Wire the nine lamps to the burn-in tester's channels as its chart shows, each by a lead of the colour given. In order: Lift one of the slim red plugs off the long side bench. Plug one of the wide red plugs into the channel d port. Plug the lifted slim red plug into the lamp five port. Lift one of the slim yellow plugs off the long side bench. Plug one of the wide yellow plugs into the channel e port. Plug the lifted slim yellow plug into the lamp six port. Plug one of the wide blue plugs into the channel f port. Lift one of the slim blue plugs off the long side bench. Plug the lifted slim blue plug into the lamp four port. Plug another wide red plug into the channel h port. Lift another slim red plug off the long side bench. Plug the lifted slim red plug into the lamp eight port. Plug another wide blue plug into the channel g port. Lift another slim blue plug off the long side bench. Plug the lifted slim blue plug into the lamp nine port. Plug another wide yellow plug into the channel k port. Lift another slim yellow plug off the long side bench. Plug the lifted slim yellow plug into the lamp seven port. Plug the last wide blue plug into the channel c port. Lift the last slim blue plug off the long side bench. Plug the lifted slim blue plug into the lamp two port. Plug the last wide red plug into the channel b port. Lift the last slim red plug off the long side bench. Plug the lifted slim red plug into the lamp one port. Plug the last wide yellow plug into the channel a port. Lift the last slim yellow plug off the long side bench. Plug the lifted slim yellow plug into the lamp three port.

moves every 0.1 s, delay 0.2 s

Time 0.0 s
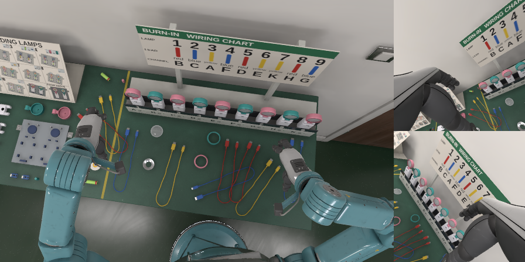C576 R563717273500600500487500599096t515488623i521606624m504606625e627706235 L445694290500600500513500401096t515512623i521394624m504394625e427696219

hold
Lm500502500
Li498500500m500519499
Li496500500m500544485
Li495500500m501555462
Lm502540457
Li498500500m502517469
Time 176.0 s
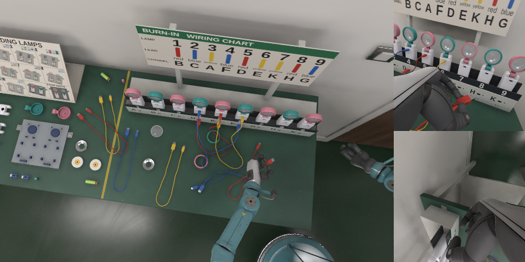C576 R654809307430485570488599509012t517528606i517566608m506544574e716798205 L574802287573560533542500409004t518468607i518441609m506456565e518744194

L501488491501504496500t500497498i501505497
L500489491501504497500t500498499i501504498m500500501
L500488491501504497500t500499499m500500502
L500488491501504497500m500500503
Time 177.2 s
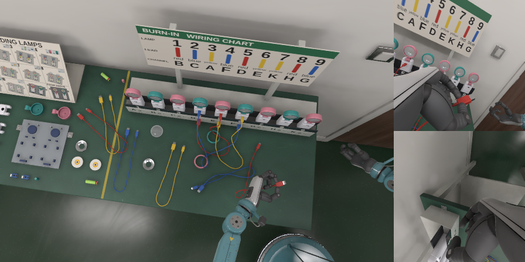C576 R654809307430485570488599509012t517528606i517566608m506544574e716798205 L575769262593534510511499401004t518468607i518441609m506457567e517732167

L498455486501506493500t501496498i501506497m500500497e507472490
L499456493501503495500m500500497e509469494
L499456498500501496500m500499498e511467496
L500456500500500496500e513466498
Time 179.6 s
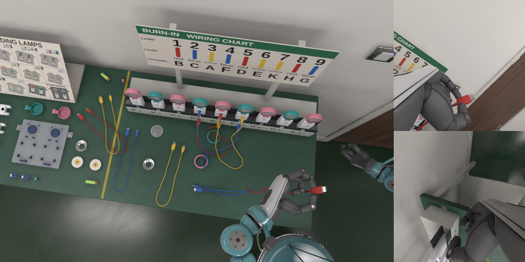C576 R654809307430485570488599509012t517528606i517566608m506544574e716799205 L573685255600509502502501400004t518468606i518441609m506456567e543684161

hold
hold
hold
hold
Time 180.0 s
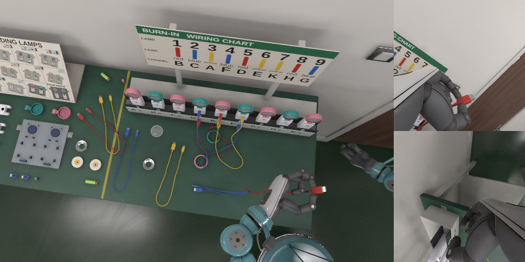C576 R654809307430485570488599509012t517528606i517566608m506544574e716798205 L573685255600509502502501400004t518468606i518441609m506456568e543684161

hold
hold
hold
L500499501501499500500
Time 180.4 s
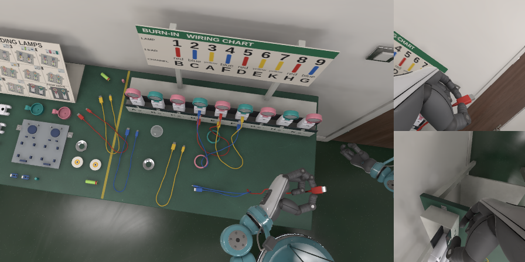C576 R654809307430485570488599509012t517528606i517566608m506544574e716798205 L573685255600509502502501400004t518468606i518441609m506456568e543684161

L496494503503496498500
L491490507506493495500e489511494
L487488510509490493500e485516494
L485487511510489492500e486516494
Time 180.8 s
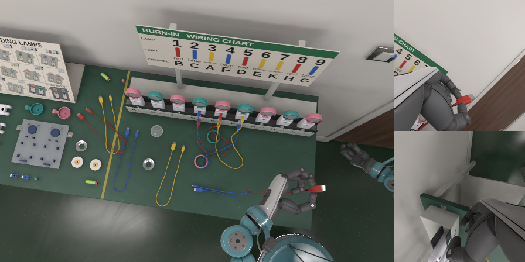C576 R654809307430485570488599509012t517528606i517566608m506544574e716798205 L571683257600505508507505400004t518468606i518441609m506456568e542686160

L485485512510487492500
L484484512509486491500
L483485512508486490500
L483485512508486489500
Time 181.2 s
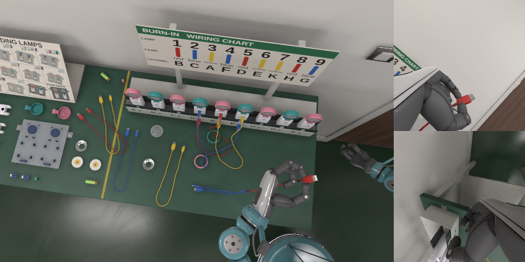C576 R654809307430485570488599509012t517528606i517566608m506544574e716799205 L566677262597493523524516404004t518468607i518441609m506456568e537691158

L485486512506486489500
L486487511504486489500t501498499
L489489509502487489500
L491492507500489490500e469556519
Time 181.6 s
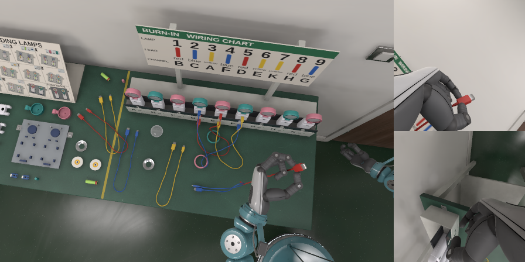C576 R654809307430485570488599509012t517528606i517566608m506544574e716799205 L558670268588475541546520413004t518468607i518441609m506456568e531699157

L497495506497492492500e467572535
L504496505496494495500e478559542
L507494504496494496500e490534533
L510495502495495497500
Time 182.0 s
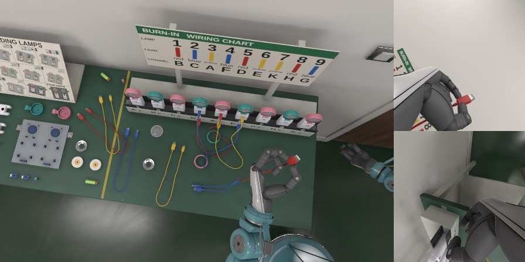C576 R654809307430485570488599509012t517528606i517566608m506544574e716798205 L556666272576465554561511421004t518468607i518441609m506456568e517727170

L512496499494496498500
L515498497493497499500
L518499495493499501500
L520499493494500502500
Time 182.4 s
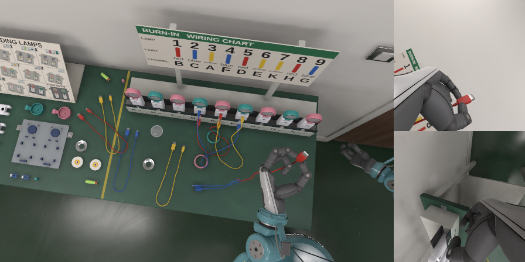C576 R654809307430485570488599509012t517528606i517566608m506544574e716798205 L561664272572467561565502424004t518468607i518441609m506456568e516731178

L519500491494500504500
L518501491494500505500
L517501491495501505500
L515502491496501505500
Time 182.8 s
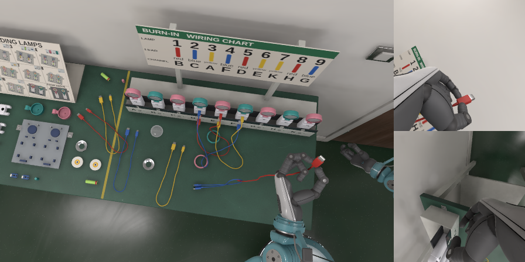C576 R654809307430485570488599509012t517528606i517566608m506544574e716798205 L569665268573477564566499425004t518468607i518441609m506456568e517734191

L512501492497501504500
hold
Li500503499
hold
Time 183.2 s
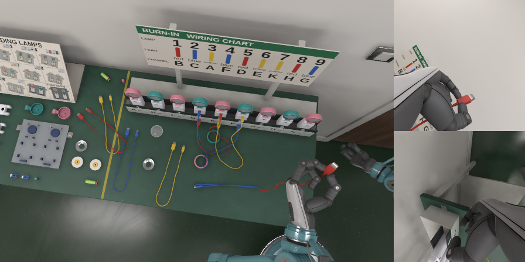C576 R654809307430485570488599509012t517528606i517566608m506544574e716798205 L574665265575483564565499424004t518468607i518441609m506456568e520737202

hold
hold
hold
hold
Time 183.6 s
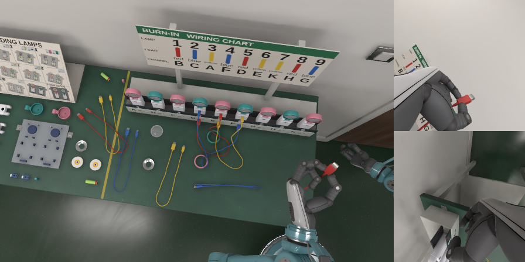C576 R654809307430485570488599509012t517528606i517566608m506544574e716798205 L574665265575483564565499424004t518468607i518441609m506456568e520737202

hold
hold
hold
hold
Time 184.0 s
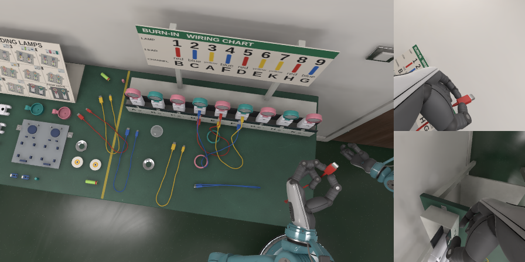C576 R654809307430485570488599509012t517528606i517566608m506544574e716798205 L574665265575483564565498424004t518468607i518441609m506456568e520737202

hold
hold
hold
hold
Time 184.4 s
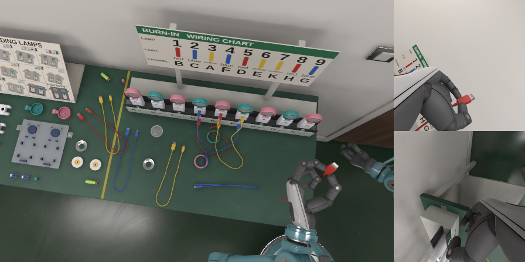C576 R654809307430485570488599509012t517528606i517566608m506544574e716798205 L574665265575483564565498424004t518468607i518441609m506456568e520737202

hold
hold
hold
hold
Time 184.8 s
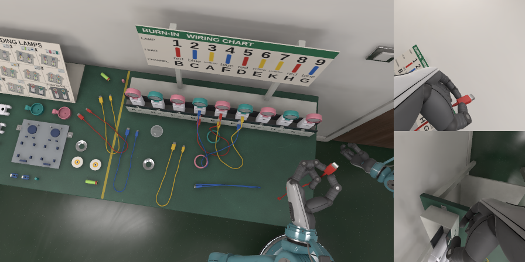C576 R654809307430485570488599509012t517528606i517566608m506544574e716798205 L574665265575483564565498424004t518468607i518441609m506456568e520737202

hold
hold
hold
hold
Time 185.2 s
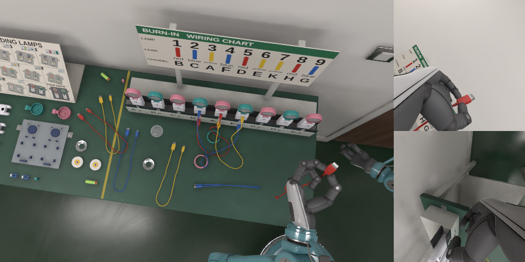C576 R654809307430485570488599509012t517528606i517566608m506544574e716798205 L574665265575483564565498424004t518468607i518441609m506456568e520737202

hold
hold
hold
hold
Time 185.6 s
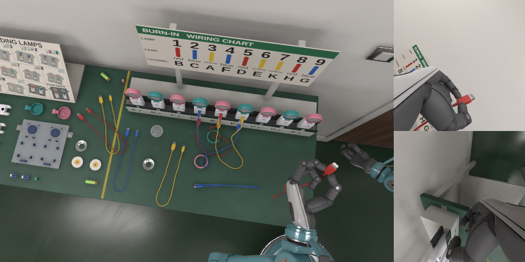C576 R654809307430485570488599509012t517528606i517566608m506544574e716798205 L574665265575483564565498424004t518468607i518441609m506456568e520737202

hold
hold
hold
hold
